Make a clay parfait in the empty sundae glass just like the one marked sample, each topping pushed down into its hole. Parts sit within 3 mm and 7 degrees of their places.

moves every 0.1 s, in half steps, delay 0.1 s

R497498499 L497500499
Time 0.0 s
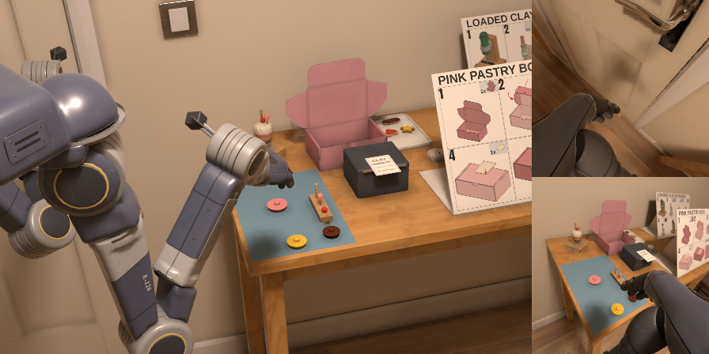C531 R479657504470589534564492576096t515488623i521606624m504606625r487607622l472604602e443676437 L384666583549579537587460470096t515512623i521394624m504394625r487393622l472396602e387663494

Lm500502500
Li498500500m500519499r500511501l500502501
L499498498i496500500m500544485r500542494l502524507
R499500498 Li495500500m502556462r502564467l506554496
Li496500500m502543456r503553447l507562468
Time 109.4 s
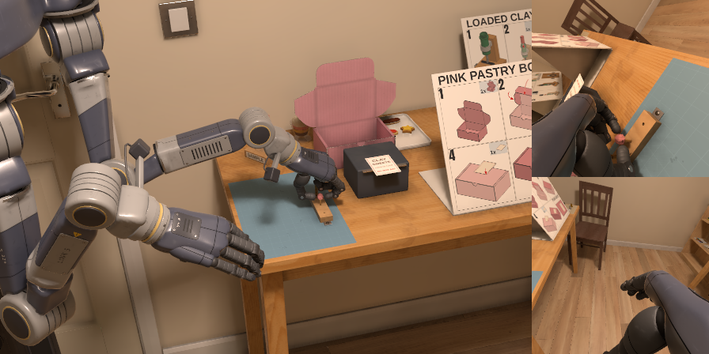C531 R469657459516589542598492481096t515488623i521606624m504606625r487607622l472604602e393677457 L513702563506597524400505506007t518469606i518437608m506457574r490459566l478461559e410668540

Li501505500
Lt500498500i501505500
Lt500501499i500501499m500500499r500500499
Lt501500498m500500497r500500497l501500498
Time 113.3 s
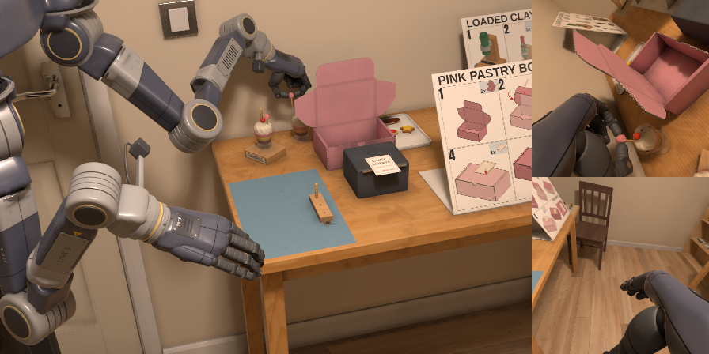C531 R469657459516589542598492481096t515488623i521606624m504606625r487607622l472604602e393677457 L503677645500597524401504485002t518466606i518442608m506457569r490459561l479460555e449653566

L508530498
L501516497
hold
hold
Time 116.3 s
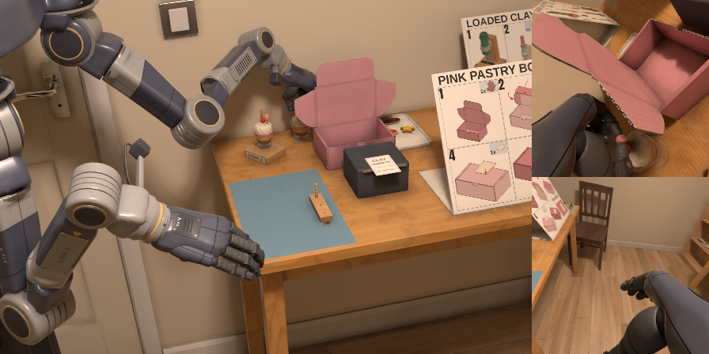C531 R469657459516589542598492481096t515488623i521606624m504606625r487607622l472604602e392676457 L509687647495598522401499485002t518466606i518442608m506457569r490459561l479460555e450653569

hold
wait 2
Lt500499500i500501500
Lt500501500i500501500
L497496499t500502500i500498500
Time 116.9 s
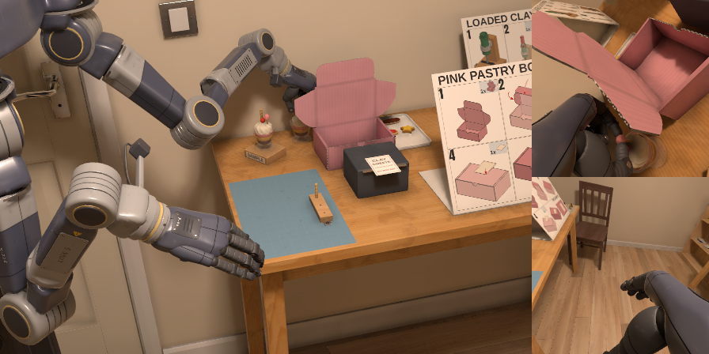C531 R469657459516589542598492481096t515488623i521606624m504606625r487607622l472604602e392676457 L509688647495598522401499485002t518466606i518442608m506457569r490459561l479460555e450653569

L497492499t500503501i500497500
L497484499t500504501i499496500
L497478499t500504500i499494500m500500501r500500501l500500501
L498478501t500502499m500500502r500500502l500500502
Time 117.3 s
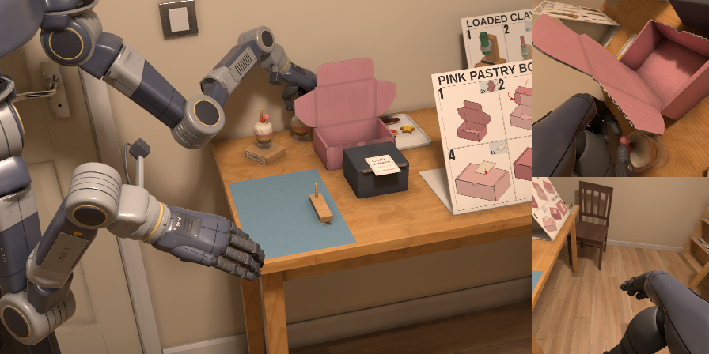C531 R469657459516589542598492481096t515488623i521606624m504606625r487607622l472604602e392676457 L509686646495598522401499485008t518470607i518439608m506457569r490459561l479460555e450653569

L498482501m500501503r500500504
Lm500500504r500501503l500500502
Lr500500502l500500502
L499498498m500499502r500500502
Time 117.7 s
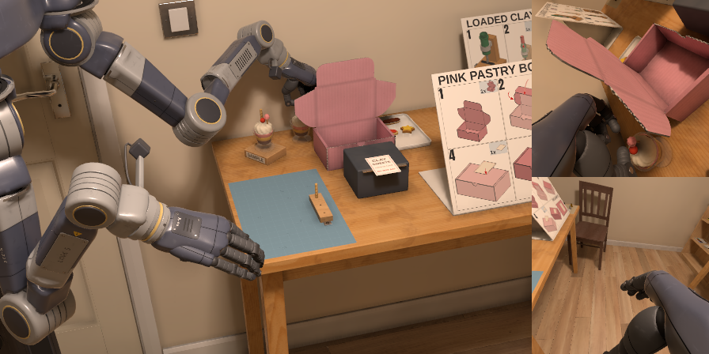C531 R469657459516589542598492481096t515488623i521606624m504606625r487607622l472604602e392676457 L509683647495598522401499485011t518472606i517435608m506457572r491460564l479460557e451651569

hold
Lm500500501l500501501
Lm500500501
L493494499t500499500i501502499
L486488498t500497499i501503498m500500498r499500498l501500498
L471474494500502500500t500499500i500502499m500499500r499500500l501500500
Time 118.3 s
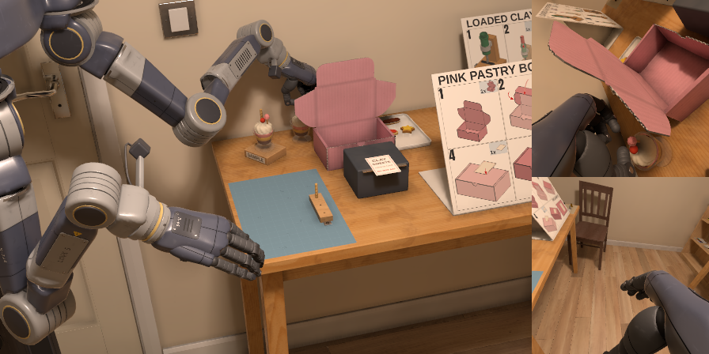C531 R469657459516589542598492481096t515488623i521606624m504606625r487607622l472604602e392676457 L508682646495598522401499485010t518471606i518435608m506457574r491460566l478461559e451651569

L453458490500504500500t500498499i500502499m500500498r500500498l501500499e501498488
L439446480502506499500t500499500i500501500m500500497r500500497l500500498
L434440465504508498500
L443450446504510498500m500500502r500500502l500500501
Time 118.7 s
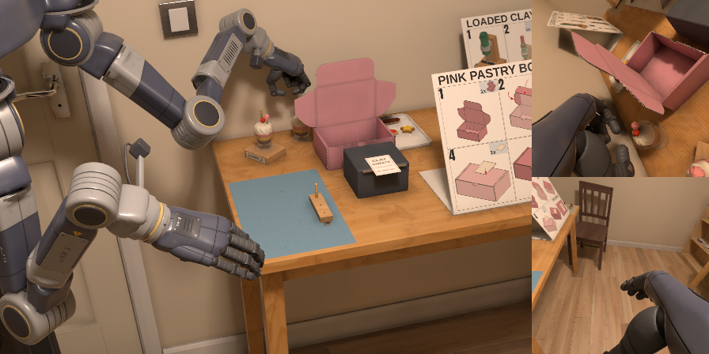C531 R469657459516589542598492481096t515488623i521606624m504606625r487607622l472604602e392676457 L498673643497597523401500488007t518469606i518438607m506457571r490460563l479461557e451652567

L460468426504514498500i500499501m500500502r500500502l500500502
L481490411504514500500t500501501m500500502e462526445
L502508403504514500500m500500502r500500501l500500501e450528438
L516524401504514498500e439532443
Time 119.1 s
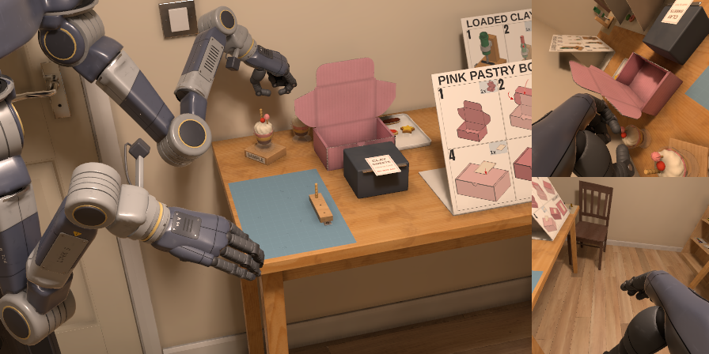C531 R469657459516589542598492481096t515488623i521606624m504606625r487607622l472604602e393677457 L491668627501596527400502498007t518469606i518437608m506457573r490460565l478461559e444657558

L524532406504514498500e433532453
L530536410504514498500
L533540413504512498500
L534544415504512498500
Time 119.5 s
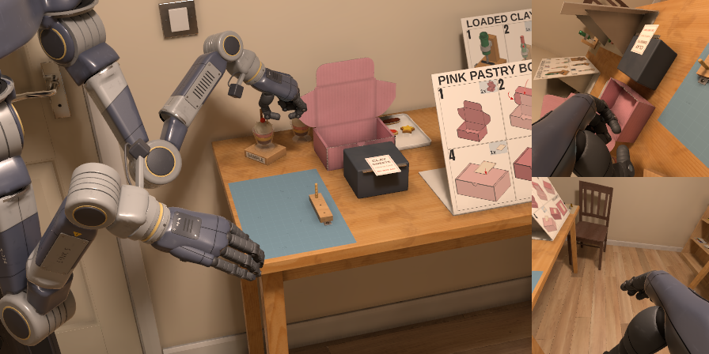C531 R469657459516589542598492481096t515488623i521606624m504606625r487607622l472604602e393677457 L497675607505595530400503508008t518469607i518437608m506457575r490460566l478461559e429664547

L536544414504512498500
L536544414504512498500e454512487
L534544415504512498500e463508487
L532542420504510498500e469506491
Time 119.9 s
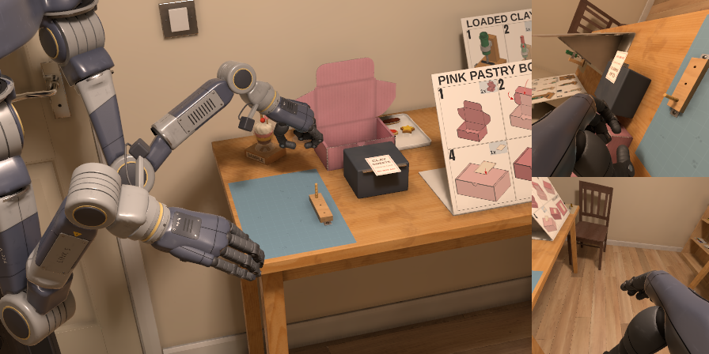C531 R469657459516589542598492481096t515488623i521606624m504606625r487607622l472604602e393677457 L505685588509594532402503517008t518469607i518437608m506457575r490460566l478461559e417668544

L529538426503510496500e477504493
L521530443501508497500
L511522463502506499500
L506510479
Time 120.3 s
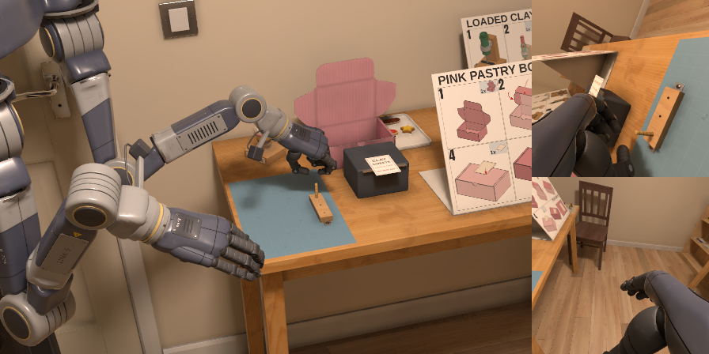C531 R469657459516589542598492481096t515488623i521606624m504606625r487607622l472604602e393677457 L511693573512593534403504523008t518469607i518437608m506457575r490460566l478461559e411669542

L501502493
hold
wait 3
L497500504
hold
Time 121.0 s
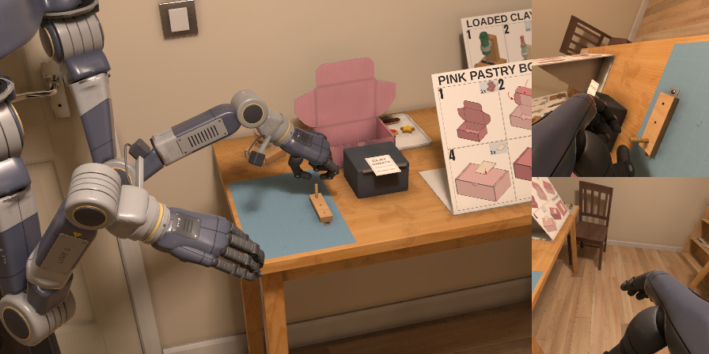C531 R469657459516589542598492481096t515488623i521606624m504606625r487607622l472604602e393677457 L512693572512593534403504524008t518469607i518437608m506457575r490460566l478461559e411669542

hold
hold
L498506501
L498514501
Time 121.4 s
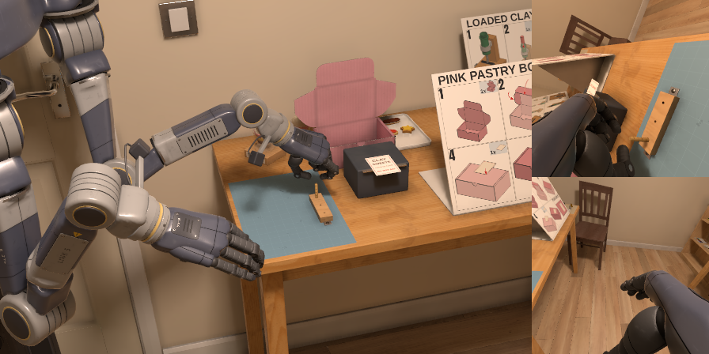C531 R469657459516589542598492481096t515488623i521606624m504606625r487607622l472604602e393677457 L512694572512593534403504524008t518469607i518437608m506457575r490460566l478461559e411670542

L496520502499500498500
L496520502
L496518502
L498514501
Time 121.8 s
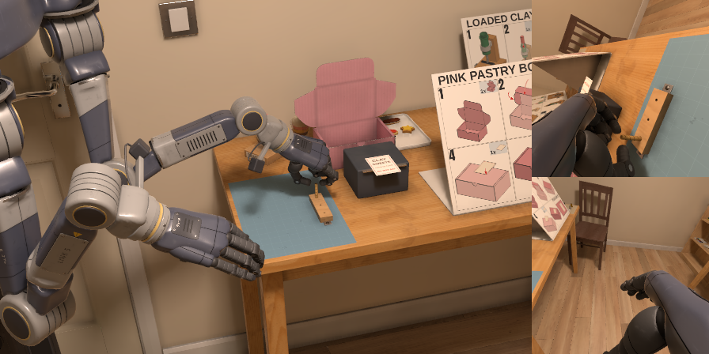C531 R469657459516589542598492481096t515488623i521606624m504606625r487607622l472604602e393677457 L511698572513593534403505524008t518469607i518437608m506457575r490460566l478461559e409671544

hold
L498502501
hold
Lt500495500i500505500
hold
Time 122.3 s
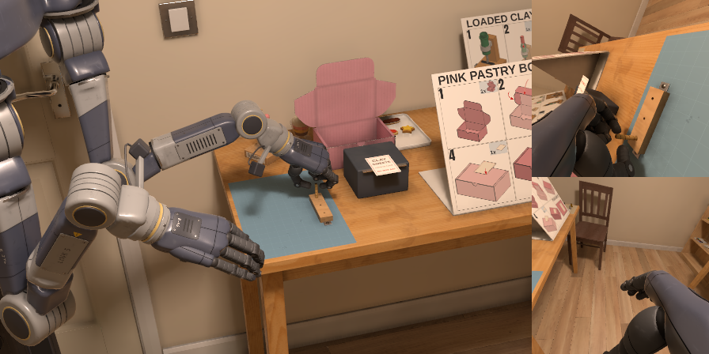C531 R469657459516589542598492481096t515488623i521606624m504606625r487607622l472604602e393677457 L511700572513593534403505524008t518469607i518437608m506457575r490460566l478461559e408671545

Li500505500
Li501505500
Lt500499500i501505500
Lt500499500i501505500
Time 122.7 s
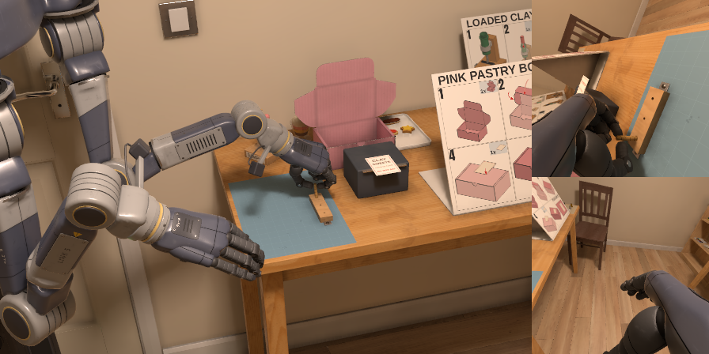C531 R469657459516589542598492481096t515488623i521606624m504606625r487607622l472604602e393677457 L511700572513593534403505524000t518464607i519443608m507457575r490460566l478461559e408671545

Lt500498500i500505500
Lt500501499i500501499
Lt500499498i500502498m500500498r500500499l501500499
Lm500500497r500500498l501500498
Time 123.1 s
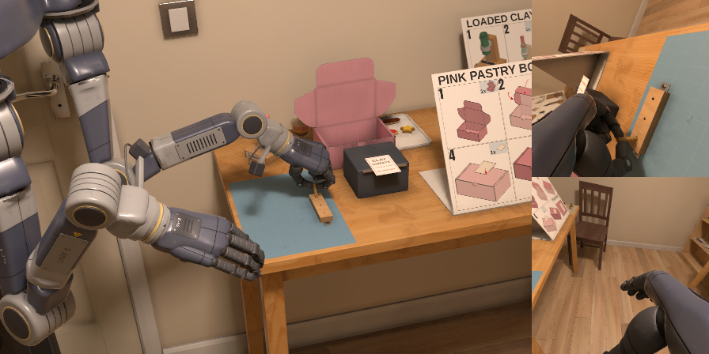C531 R469657459516589542598492481096t515488623i521606624m504606625r487607622l472604602e393677457 L511700572513593534403505524000t518465607i519446608m507457575r490460566l478461559e408671545

Lt500498499i500503499r500500497
Lm500500497l500500498
Lr500499498
Lm500500498l500499499
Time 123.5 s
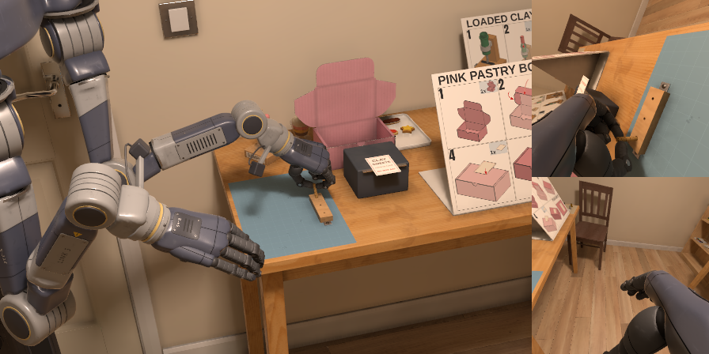C531 R469657459516589542598492481096t515488623i521606624m504606625r487607622l472604602e393677457 L511700572513593534403505524000t517464606i519446608m507457571r490460563l479461557e408671545

hold
Lr500500499
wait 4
L497490499
L497482499
L498474501
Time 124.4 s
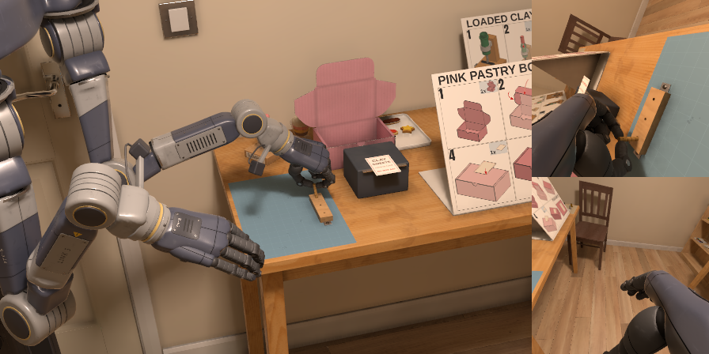C531 R469657459516589542598492481096t515488623i521606624m504606625r487607622l472604602e393677457 L511698572513593534403505524000t517464606i519446608m507457570r490459562l479460556e408671545

L496470506t500499500
L492468524t500499500i500502499
L484470545t500499500e515496499
L475464568t500499500e521496506
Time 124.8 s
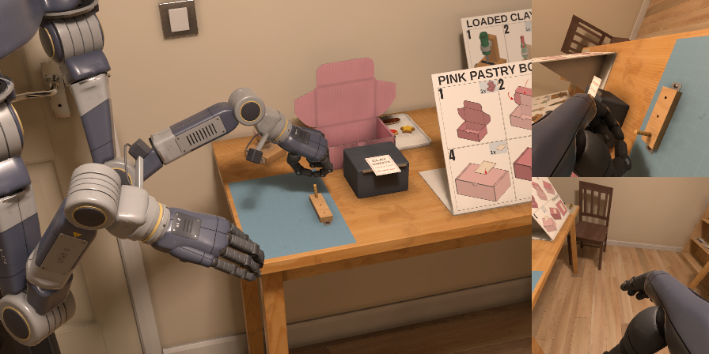C531 R469657459516589542598492481096t515488623i521606624m504606625r487607622l472604602e393677457 L510692575513593534403505524000t518463606i519449607m507457569r490459562l479460556e410670544

L468458586e530496512
L466454594t500499500e540494514
L464452595t500499500e550488516
L463452593e558484519
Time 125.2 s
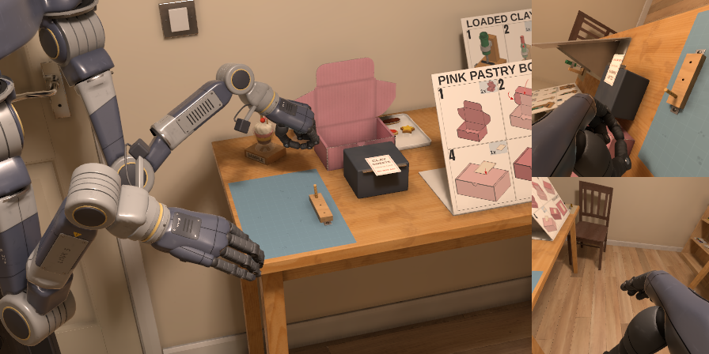C531 R469657459516589542598492481096t515488623i521606624m504606625r487607622l472604602e393677457 L504683594513593534403505524000t518462606i519449607m507457569r490459562l479460556e416670546

L461454594e566480526
L462456596e570476535
L466458599e574470547
L472464598e573466554
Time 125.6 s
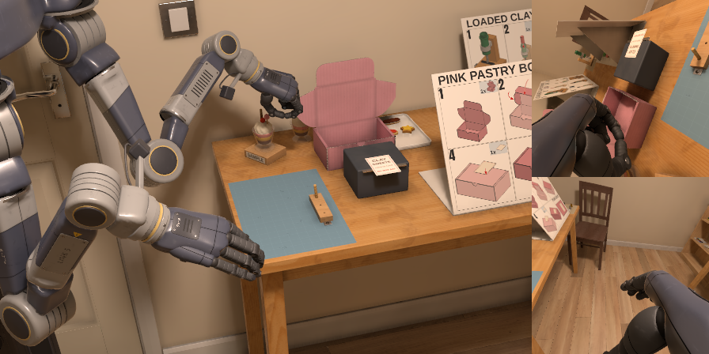C531 R469657459516589542598492481096t515488623i521606624m504606625r487607622l472604602e393677457 L497673615513593534403505524000t518462606i519449607m507457569r490459562l479460556e429666551

L483478562e545478538
L493492521500500500500
hold
hold
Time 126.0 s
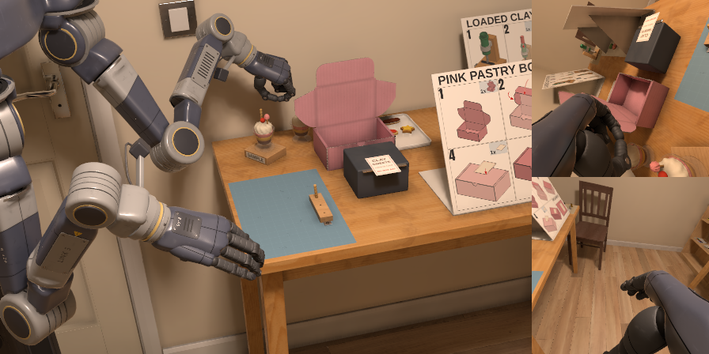C531 R469657459516589542598492481096t515488623i521606624m504606625r487607622l472604602e393677457 L494670626513593533403505525000t518462606i519449607m507457569r490459562l479460556e439661559

L501494488
L507490474t500502500i500497500m500500501r500500501l500501501
L517496447t500506502i499491501m500500502r500500502l500500502
L525508423t500507502i499489501m499500505l500500502
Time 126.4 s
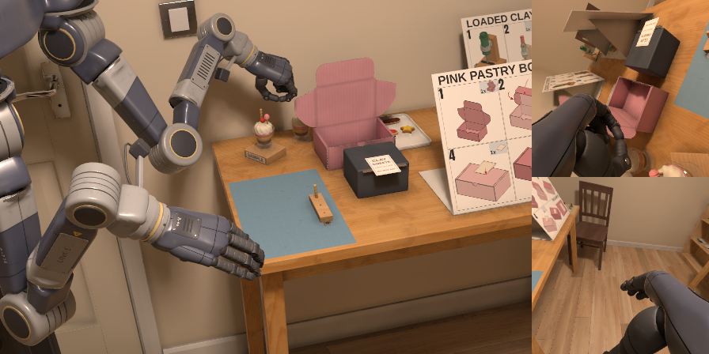C531 R469657459516589542598492481096t515488623i521606624m504606625r487607622l472604602e393677457 L495668622513593534403505525000t518463606i519448607m507457570r490459562l479460556e439661557

L531522407t500506501m500500502r500500502l500500502e448520452
L533532402t500503499m500500502r500500502e441520455
L531542403m500500501e436520464
L530548406r500500502l500501501
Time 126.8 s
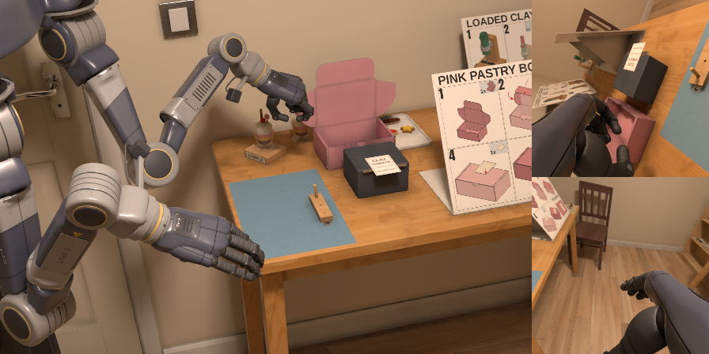C531 R469657459516589542598492481096t515488623i521606624m504606625r487607622l472604602e393677457 L502674601513593534403505525007t517469607i518438608m507457573r490459565l478460559e428665548

L531552407
L531552412
L529552417
L525550428500500500500l501500500
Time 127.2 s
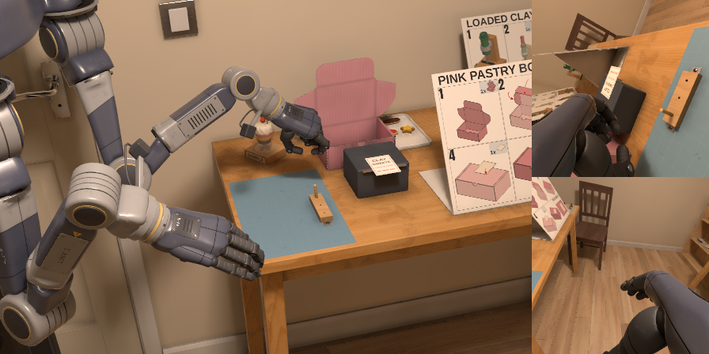C531 R469657459516589542598492481096t515488623i521606624m504606625r487607622l472604602e393677457 L509686581513593534403504524007t517469606i518437608m506457574r490459566l478461560e415669544

L515540448e484500490
L508526470
L503510488
L499502498
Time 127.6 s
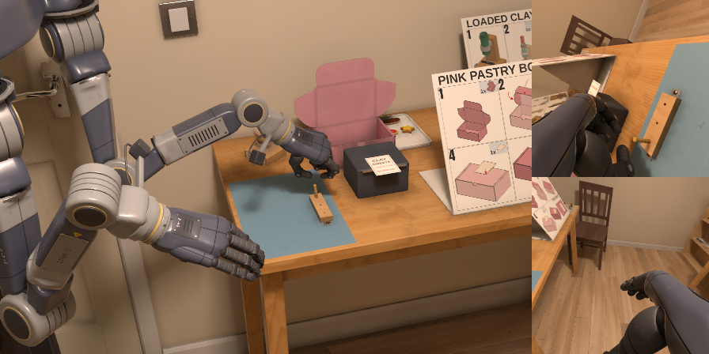C531 R469657459516589542598492481096t515488623i521606624m504606625r487607622l472604602e393677457 L512693571513593534403504524007t517469606i518437608m506457574r490459566l479461560e411670543

hold
hold
L498502501504500498500
L497506499505500497500
L496510495510500497500
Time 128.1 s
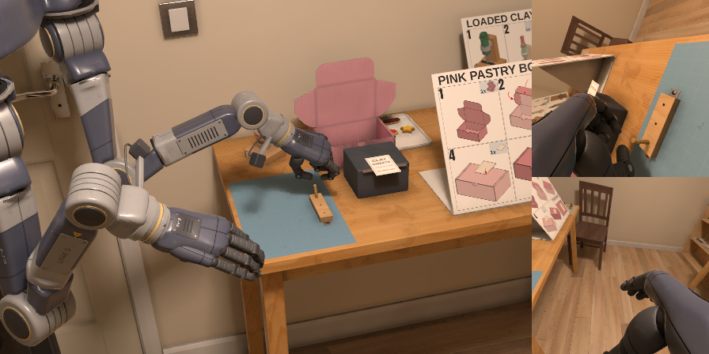C531 R469657459516589542598492481096t515488623i521606624m504606625r487607622l472604602e393677457 L512694571513593535403505525007t517469606i518437608m506457574r490459566l479461560e410670543

L496514495513500498500
L497514495512500497500
L498516496510500497500
L499516498
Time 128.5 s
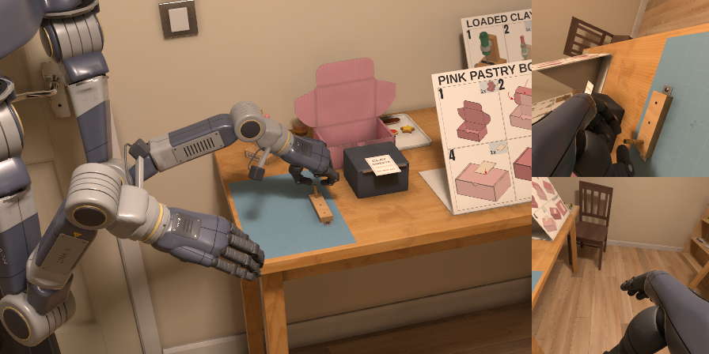C531 R469657459516589542598492481096t515488623i521606624m504606625r487607622l472604602e393677457 L512697570515589543403505525007t517469606i518437608m506457574r490459566l479461560e407672545

L498514501502500499500
hold
hold
L498500501
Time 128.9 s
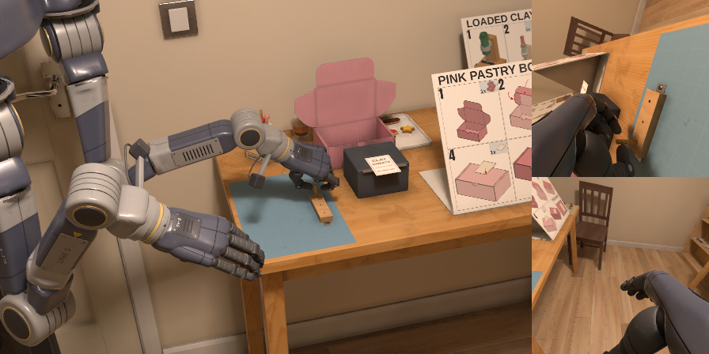C531 R469657459516589542598492481096t515488623i521606624m504606625r487607622l472604602e393677457 L512699570515588544403504525007t517469606i518437608m506457574r490459566l479461560e405672546

Lt500495500i500505500
hold
Li500506500
Li501506499
Lt500499500i501506499
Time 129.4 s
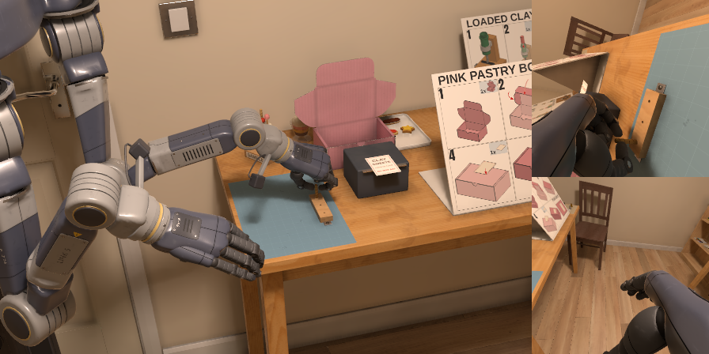C531 R469657459516589542598492481096t515488623i521606624m504606625r487607622l472604602e393677457 L512699570515588544403504525000t518465606i518443608m506457574r490459566l479461560e405672546

Lt500499500i501505499
Lt500502500i500501500
Lt500500499i500501499m500500499r500500499l500500499
Lm500500498r500500497l500500498
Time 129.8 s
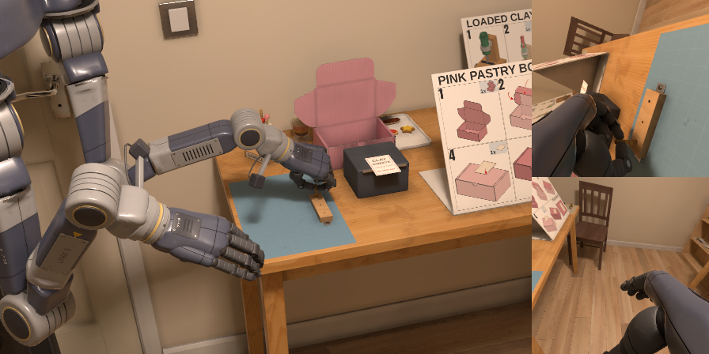C531 R469657459516589542598492481096t515488623i521606624m504606625r487607622l472604602e393677457 L512699570515588544403504525000t517465607i519446608m506457574r490459566l479461560e405672546

Lt500498499i500502499m500500497
Lm500500497r500500497l500499498
Ll500499498
Lm500499498
Lr499500499
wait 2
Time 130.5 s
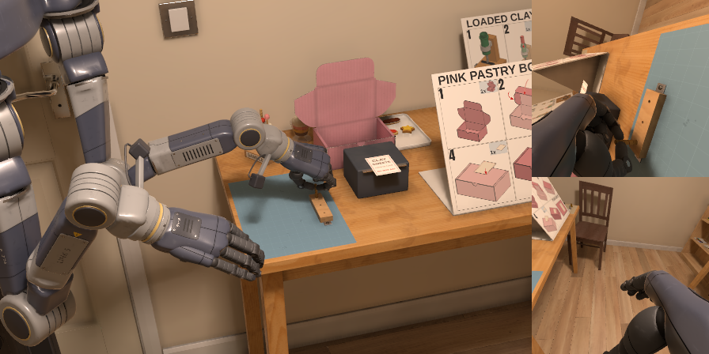C531 R469657459516589542598492481096t515488623i521606624m504606625r487607622l472604602e393677457 L512699570515588544403504525000t517465606i519447608m506456569r490460562l478460556e405672546

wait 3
L498498501498500501500
L499498503496500500500
L499498503496500500500
L497500504496500502500
L498500501496500502500
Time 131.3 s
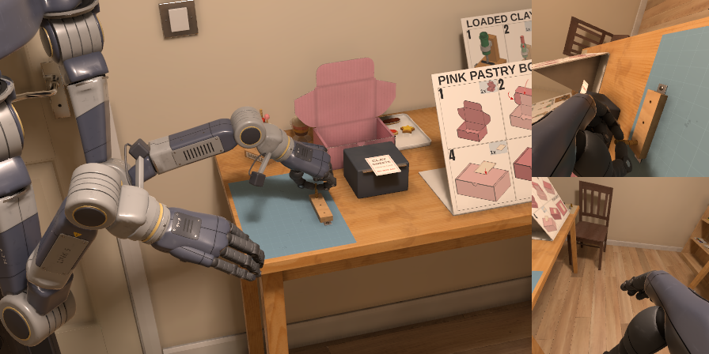C531 R469657459516589542598492481096t515488623i521606624m504606625r487607622l472604602e393677457 L512699571515589542403505525000t517465606i519447608m506456569r490460562l478460556e406672546

L499500503496500500500
L499498503496500500500
L497498504496500502500
L498498501496500502500
